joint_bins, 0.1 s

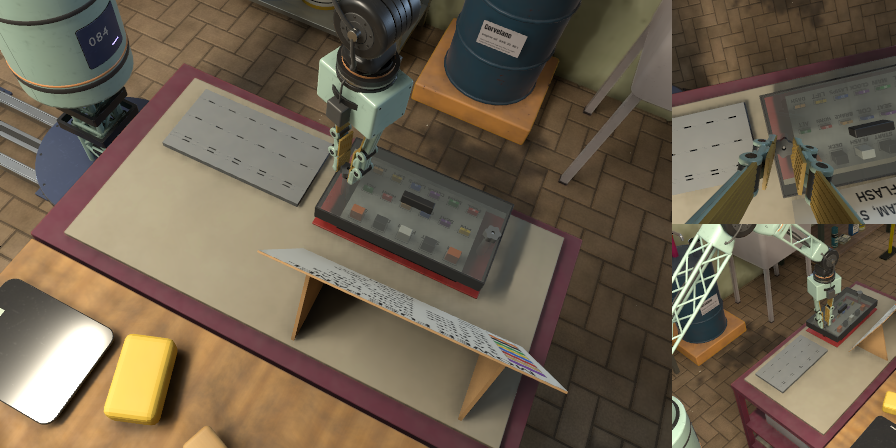R joints 10 42 94 1 44 99, 839 -146 968, -1 1 -100, 94 -34 -1, 25. Torso joints 138. Base. Camera 1022 -716 1800, -16 47 -87, 89 44 8

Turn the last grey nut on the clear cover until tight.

128 128 128 128 128 158 0 128 128 128 128
